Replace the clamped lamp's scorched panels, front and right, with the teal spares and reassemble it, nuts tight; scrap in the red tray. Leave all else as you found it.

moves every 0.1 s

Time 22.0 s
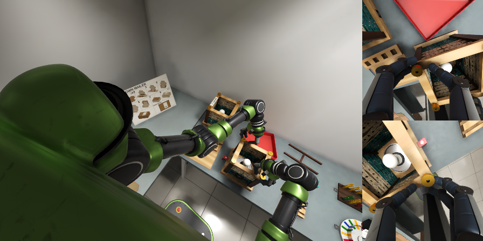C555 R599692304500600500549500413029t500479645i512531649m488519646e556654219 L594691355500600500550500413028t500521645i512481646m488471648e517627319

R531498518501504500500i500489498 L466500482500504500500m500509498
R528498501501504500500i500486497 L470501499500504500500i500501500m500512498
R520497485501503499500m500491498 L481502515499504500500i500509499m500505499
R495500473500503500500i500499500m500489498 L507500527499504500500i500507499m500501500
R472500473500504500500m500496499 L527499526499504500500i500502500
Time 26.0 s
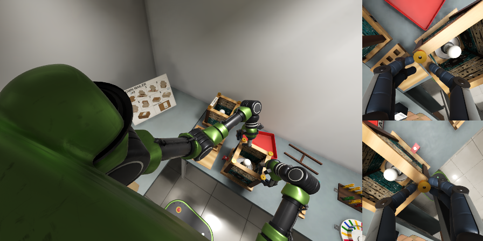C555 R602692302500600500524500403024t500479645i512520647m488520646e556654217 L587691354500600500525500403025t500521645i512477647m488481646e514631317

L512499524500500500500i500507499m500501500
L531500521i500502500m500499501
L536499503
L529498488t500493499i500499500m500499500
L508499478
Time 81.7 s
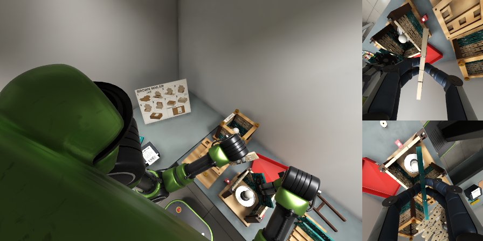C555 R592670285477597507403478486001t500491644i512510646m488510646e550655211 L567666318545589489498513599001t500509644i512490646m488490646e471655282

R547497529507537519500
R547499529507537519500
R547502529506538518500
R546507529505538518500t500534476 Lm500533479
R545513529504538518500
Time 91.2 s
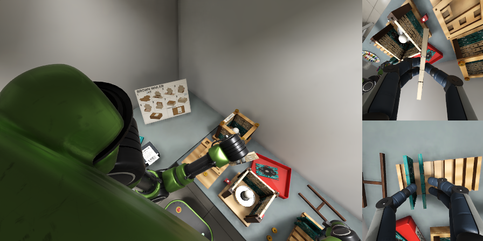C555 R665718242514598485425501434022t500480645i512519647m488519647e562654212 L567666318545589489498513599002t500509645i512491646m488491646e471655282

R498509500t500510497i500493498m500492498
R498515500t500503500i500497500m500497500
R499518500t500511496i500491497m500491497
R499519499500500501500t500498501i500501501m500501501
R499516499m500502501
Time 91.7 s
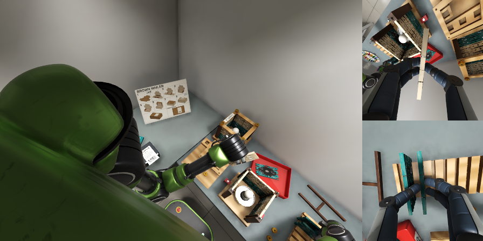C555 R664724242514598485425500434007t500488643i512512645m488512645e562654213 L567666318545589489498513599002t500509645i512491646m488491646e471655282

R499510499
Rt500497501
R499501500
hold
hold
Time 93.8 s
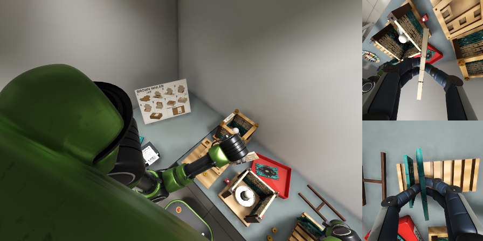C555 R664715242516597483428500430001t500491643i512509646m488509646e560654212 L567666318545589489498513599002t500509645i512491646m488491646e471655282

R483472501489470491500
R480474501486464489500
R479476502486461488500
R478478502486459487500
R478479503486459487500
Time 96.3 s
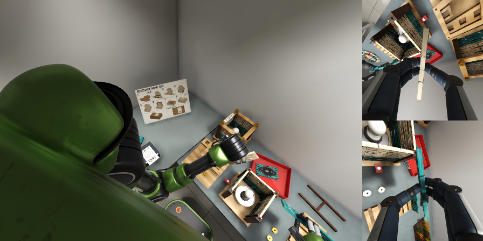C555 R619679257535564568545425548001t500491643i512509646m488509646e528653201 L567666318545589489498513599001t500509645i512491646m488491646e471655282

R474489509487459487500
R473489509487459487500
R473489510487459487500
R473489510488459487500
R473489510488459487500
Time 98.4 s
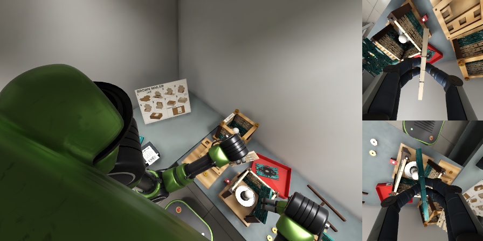C555 R586671269481595525407474528001t500490643i512509646m488509646e540654195 L567666318545589489498513599002t500510645i512491646m488491646e471655282

R490499503495484494500
R486500505492477492500
R482501507490469490500 Lt500467479m500532479
R480501508488464488500
R480502508488461487500
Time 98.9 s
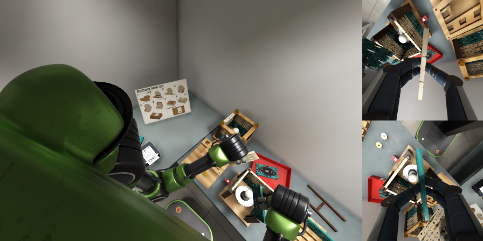C555 R582671270485598510401485502001t500490643i512509646m488509646e543654195 L567666318545589489498513599002t500510645i512491646m488491646e471655282

R481503508487459487500
R483505507487459487500
R485506505488461487500
R488507504490467489500
R491509502492475492500t500530481
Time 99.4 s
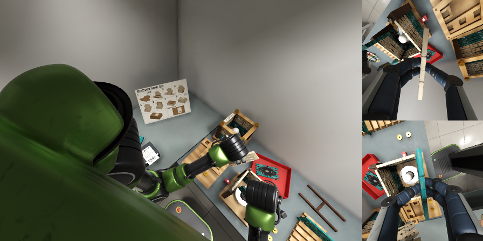C555 R575673273508599487417499444001t500490643i512509646m488509646e546654193 L567666318545589489498513599002t500510645i512491646m488491646e471655282

R494511501495485495500
R496512500
R498510500
R499507499
R499504499
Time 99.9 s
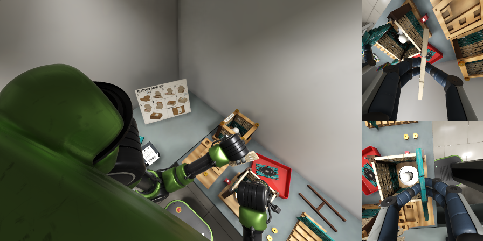C555 R574678273514598484425500434001t500490643i512509646m488509646e547653190 L567666318545589489498513599002t500510645i512491646m488491646e471655282

R499502499
R499502500
hold
hold
hold
hold
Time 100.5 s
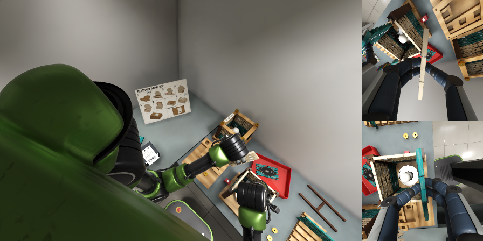C555 R574679274514598484425500434001t500490643i512509646m488509646e547653190 L567666318545589489498513599002t500510645i512491646m488491646e471655282

R500500499498500501500
R500501499496500503500
R501501500494501504500t500530482i500469479m500468479
R501502500493501505500
R501501500493502504500
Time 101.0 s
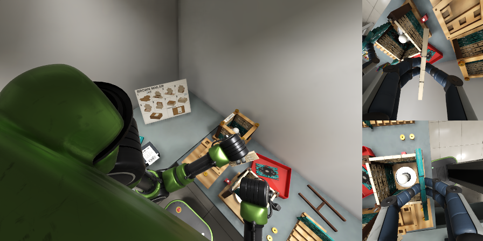C555 R574679274509597477425492435001t500490644i512509646m488509646e547654194 L568666318545589489498513599002t500510645i512491646m488491646e471655282

R500501500493501504500
R499502500
R499504499
R499506500
R498507501
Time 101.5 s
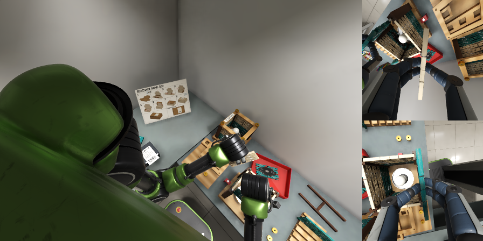C555 R574681273506596472424486436001t500490644i512509646m488509646e547655197 L567666318545589489498513599002t500510645i512491646m488491646e471655282

R498506501
R498506500501500501500
R500505498502501502500
R501505497503501503500
R502504496504500503500
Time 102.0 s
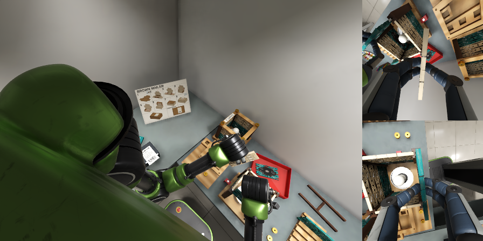C555 R574684273504597474424486436001t500490644i512509646m488508646e546654196 L567666318545589489498513599002t500510645i512491646m488491646e471655282

R501502497503500502500
hold
hold
hold
R499505500
R499511499
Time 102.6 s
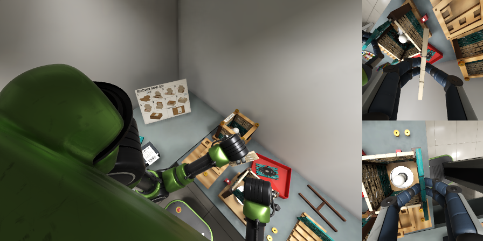C555 R575685273502597476424486436001t500490644i512509646m488508646e546654194 L567666318545589489498513599002t500510645i512491646m488491646e471655282

R499522499
R499531499
R499538499
R499541499
R500543499
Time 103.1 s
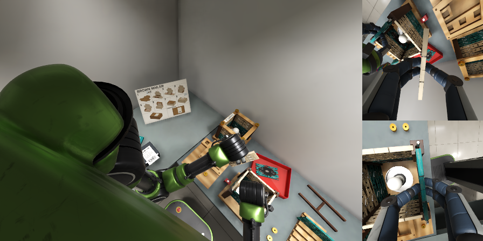C555 R575697273502597476424486436001t500490644i512509646m488508646e545654191 L567666318545589489498513599002t500510645i512491646m488491646e471655282

R500543499
R499543499
R499541499
R499535499
R499528499
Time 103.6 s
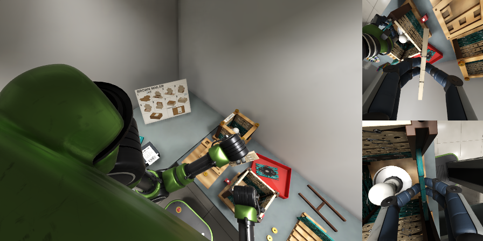C555 R575715273502597476424486436001t500490644i512509646m488508646e545653190 L567666318545589489498513599002t500510645i512491646m488491646e471655282

R499520499
R499513500
R499507500 Lt500466478i500531480
hold
R500502499
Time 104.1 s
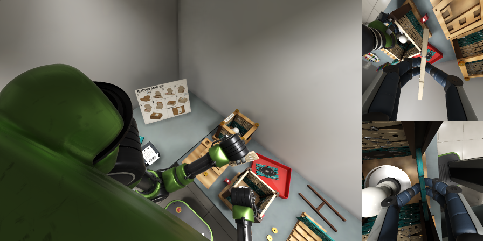C555 R575721273503597477424487436001t500490644i512509646m488509646e545654191 L568666318545589489498513599002t500510645i512491646m488491646e472655282

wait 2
Rt500516493i500483491m500482491
R500499499t500499500i500499500m500499500
R500495499t500499500i500501500m500501500
R500488499t500498500i500502500m500502500
R501474500t500497499i500503499m500503499
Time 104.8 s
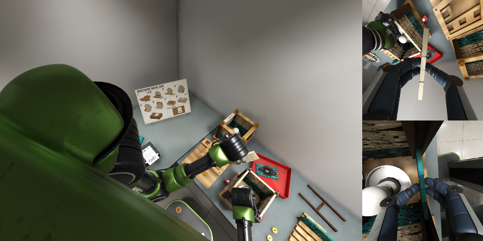C555 R575719273503597476424487436007t500487644i512511647m488511647e545653190 L568666318545589489498513599002t500510645i512491646m488491646e471655282

R500460500t500494500i500506500m500507500
R499449499t500493501i500506500
R498443499t500496501
R499443499t500499501 Lm500531480
R500447499500501500500
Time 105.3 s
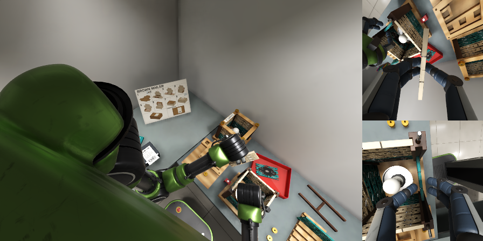C555 R575700273503597477424487436019t500481645i512517646m488518647e545654191 L568666318545589489498513599002t500510645i512491646m488491646e471655282

R505458496501506501500 L500499496501502501500
R510468493503512502500 L501499491502505503500
R520474487506521504500 L503500480504511506500
R529476482509528506500 L505500470507516510500
R538477477511533507500 L507500458510522514500
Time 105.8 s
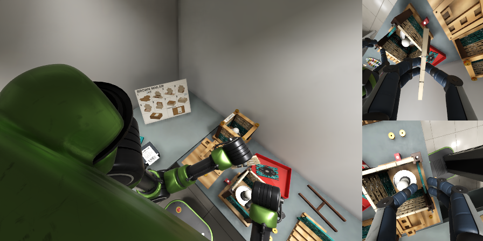C555 R580685270494598483414487452019t500481645i512518646m488518647e543654192 L568666313538592489507509599002t500510645i512491646m488491646e473655282

R543477473512536507500 L509500449512527517500
R545477471513538506500 L510502443514530519500
R546476471513539506500 L511503440514532520500
R547477471513539506500 L510506438514532520500
R547477470513539507500 L509509439514532520500
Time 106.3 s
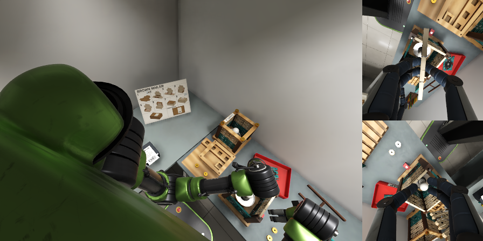C555 R599676260481598509402481500019t500481645i512518646m488518647e538654198 L572667291509600498547498588002t500510645i512491646m488491646e483653279

R546478470512538507500 L506513446512529518500
R545478471512537507500 L504517455510525515500
R539481474510533506500 L502520468506518510500
R533484478509528505500 L500522480504512506500
R523488484506521503500 L499518491
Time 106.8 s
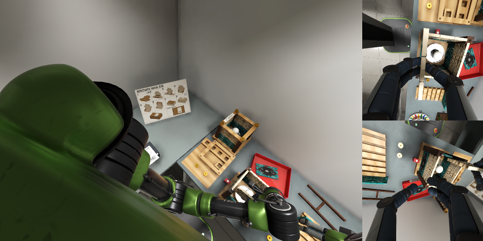C555 R615668250482593533414469540019t500481645i512518646m488518647e544655207 L574674275490599511572499569002t500510645i512491646m488491646e489652274

R515491490504514502500 L498513496500503501500
R507495494502508501500 L498507499
L498504500
L499502500
L499502500
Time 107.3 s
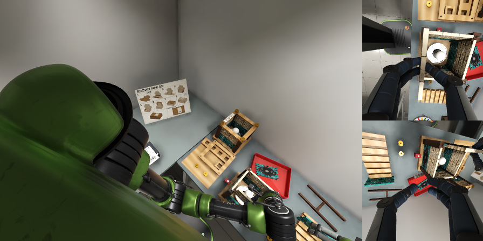C555 R621666247486590541423464553019t500481645i512518646m488518647e547655208 L574678273489599512575500566002t500510645i512491646m488491646e488652274

hold
L498501500
hold
hold
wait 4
L498499501
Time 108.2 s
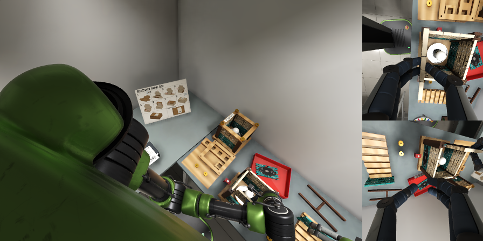C555 R621666247486590541423464552019t500481645i512518646m488518647e547655208 L574679273489599512575500566002t500510645i512491646m488491646e488652274

hold
hold
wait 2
L498501501499500499500
L498502503498500498500
L498504503497500498500
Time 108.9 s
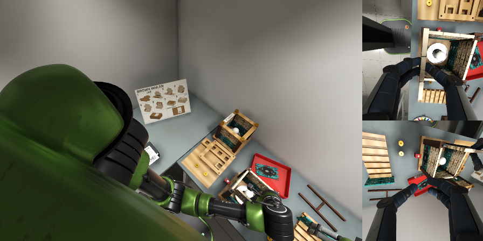C555 R621666247486590541423464552019t500481645i512518646m488518647e547655208 L574679273489599512575500566002t500510645i512491646m488491646e487652274

L498505502
L497506501499501499500
L497506501
L497505501501500500500
L498505500501500501500
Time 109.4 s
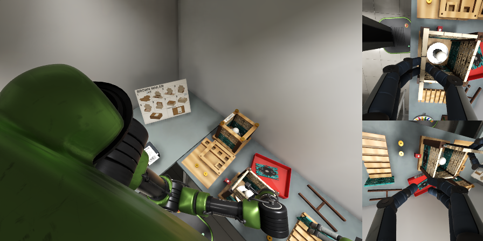C555 R621666247486590541423464552019t500481645i512518646m488518647e547655208 L573682274491599510576501566002t500510645i512491646m488491646e485653275

L500505499502500502500
L501505497503500502500
L501504497503500502500
hold
L499501499501500501500
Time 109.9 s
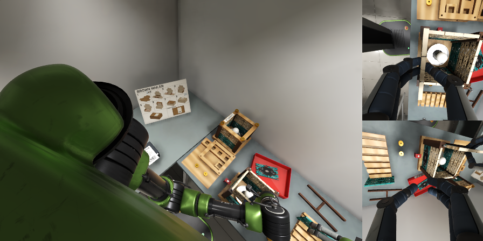C555 R621666247486590541423464552019t500481645i512518646m488518647e547655208 L574684274488598513575500566002t500510645i512491646m488491646e486652274

hold
hold
hold
L499505500t500466477i500531481m500531481
L499512500
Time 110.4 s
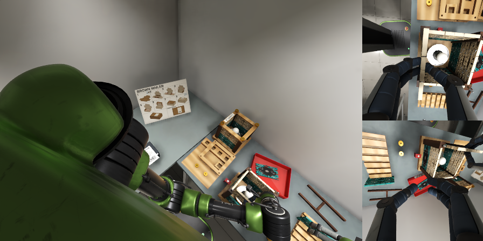C555 R621666247486590541423464552019t500481645i512518646m488518647e547655208 L574685273487598514575501566002t500510645i512491646m488491646e487652274

L499524500
L498533500
L498535500
L498532500
L498524500
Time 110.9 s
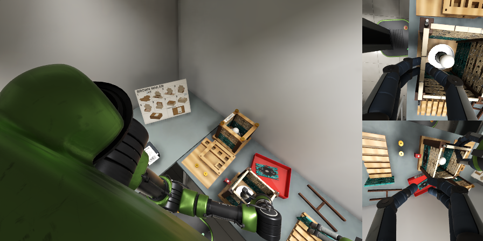C555 R621666247486590541423464552019t500481645i512518646m488518647e547655208 L574697274487598514575501566002t500510645i512491646m488491646e485653275

L498517500
hold
L499504500
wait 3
L499499500t500481491i500517492m500517492
L499498500t500501500i500501500m500501500
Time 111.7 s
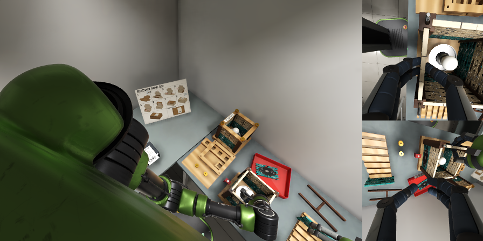C555 R621666247486590541423464552019t500481645i512518646m488518647e547655208 L574701274487598514575501566002t500510645i512491646m488491646e484653275

L499493500t500501500i500499500m500499500
L499487500t500502500i500497500m500498500
L499478500500498499500t500502499i500497499m500497499
L499474500498495499500t500506500i500494500m500494500
L500477500495487497500t500506500m500494500
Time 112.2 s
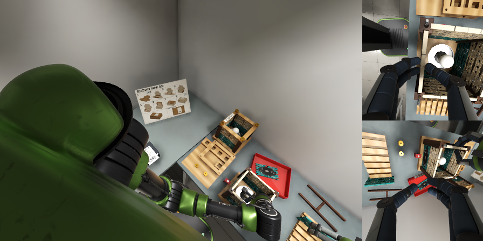C555 R621666247486590541423464552019t500481645i512518646m488518647e547655208 L574696274488598513574500567011t500515645i512487646m488487646e485653275

L502484501491478495500
L504490502487470494500i500498500
L506492502485465493500
L506493502484462492500i500499500
L506494502484461492500
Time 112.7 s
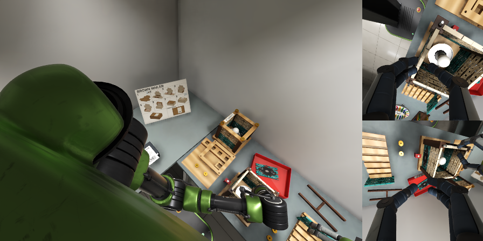C555 R621666247486590541423464552019t500481645i512518646m488518647e547655208 L576691274496600492542509590020t500519645i512482646m488482646e488652276

L506494502484460492500
L507495502484461492500
L508495502484461492500
L508495502484461492500
L508495501484460493500
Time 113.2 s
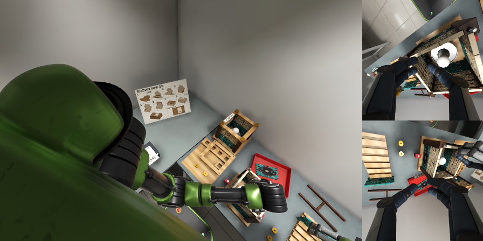C555 R621666247486590541423464552019t500481645i512518646m488518647e547655208 L580689274518594472489530595020t500519645i512482646m488482646e488652278

L507496501484460493500
L507497500484460493500
L507497500484460493500
L508497500484460494500
L508497500485460495500
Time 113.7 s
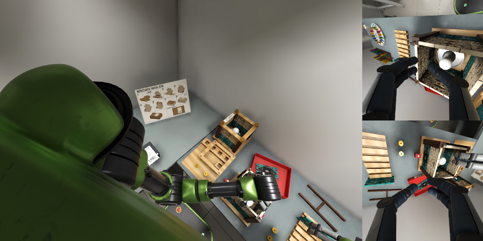C555 R621666246486590541423464552019t500481645i512518646m488518647e547655208 L585687274545584470446552566020t500519645i512482646m488482646e486653280

L508498499485460497500
L508499499485459498500
L507499498485459499500
L507499498485459500500
L507499498485459501500
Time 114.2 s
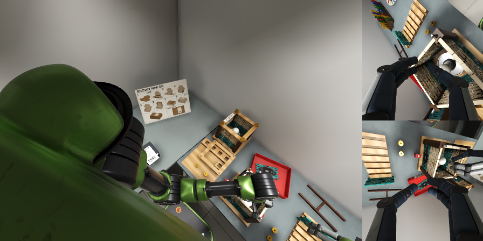C555 R621666247486590541423464552019t500481645i512518646m488518647e547655208 L589687273561577485424563513020t500519645i512482646m488482646e484653280

L507500498485459502500
L507500498485460503500
L507500498485460504500
L507501498484460504500
L507501498484460505500
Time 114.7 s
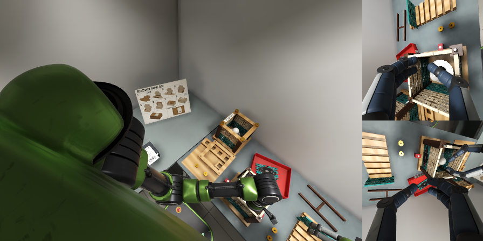C555 R621666247486590541423464552019t500481645i512518646m488518647e547655208 L593687273561579505431557456020t500519645i512482646m488482646e487652279

L507501498484460505500
L507502498484460505500
L506503498484460505500
L506503498484460505500
L506503498485460505500
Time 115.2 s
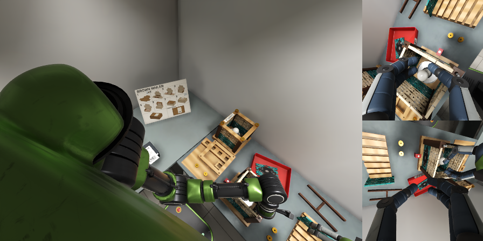C555 R621666247486590541423464552019t500481645i512518646m488518647e547655208 L596688273548586518466537414020t500519645i512482646m488482646e491651279

L506503498485460505500
L506503498484460505500
L506503499484460505500
L506503499484460505500
L506504499484460505500
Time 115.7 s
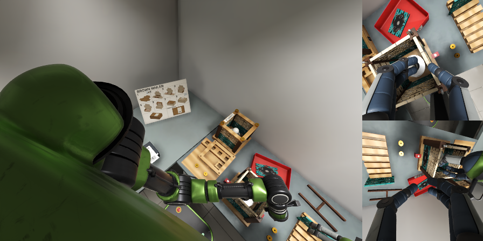C555 R621666247486590541423464552019t500481645i512518646m488518647e547655208 L599690272531593521514518403020t500519645i512482646m488482646e494650279

L505506499484461505500
L505508499485463505500
L503515499488470504500
L502522500492478503500
L500524500495488501500
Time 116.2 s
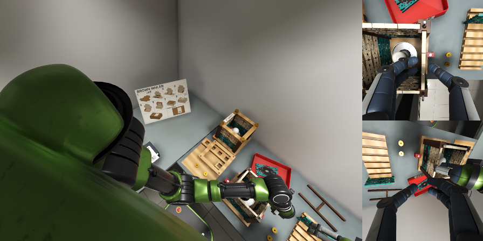C555 R621666247486590541423464552019t500481645i512518646m488518647e547655208 L601695272514598513562501422020t500519645i512482646m488482646e496649279

L499521500
L498514500499498500500
hold
hold
hold
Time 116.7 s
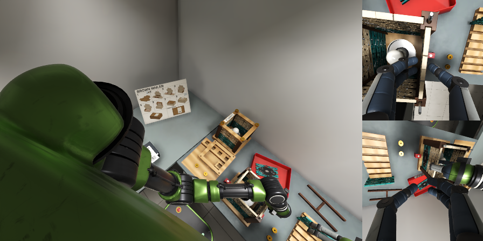C555 R621666247486590541423464552019t500481645i512518646m488518647e547655208 L601701272513599511566500425020t500519645i512482646m488482646e496650279

hold
Lt500495500i500504500m500504500
hold
Lt500495500i500504500m500504500
Lt500495500i500505500m500504500
Lt500495500m500504500
